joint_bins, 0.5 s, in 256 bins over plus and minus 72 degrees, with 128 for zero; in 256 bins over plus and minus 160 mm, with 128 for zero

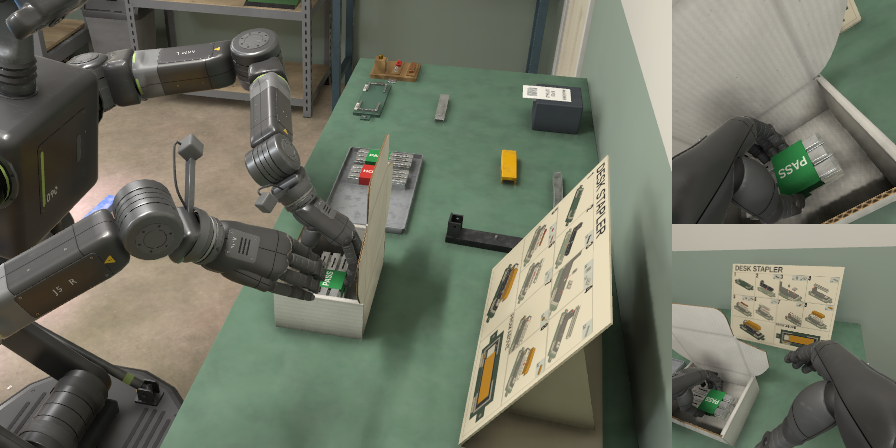R joints 100 64 -67 97 100 -61 47, 565 -235 229, 0 64 -77, 100 0 0, 96, tips 15 -12 123, 21 106 124, 4 106 125, -13 107 122, -28 104 102. L joints 110 17 -104 92 62 -66 86, 587 -7 40, 0 -10 -99, -100 0 0, 51, tips 15 -14 124, 21 -80 126, 4 -80 125, -13 -80 122, -27 -76 109. Torso joints 172. Base. Camera 819 -1027 845, -18 81 -56, 98 22 1

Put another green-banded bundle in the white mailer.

128 128 128 128 128 128 128 255 128 128 128 128 128 128 128 128 128 128 128 128 128 128 128 128 128 128 128 128 128 128 167 128 138 128 128 120 128 128 122 128 128 123 128 128 121 128 128 128 128 128
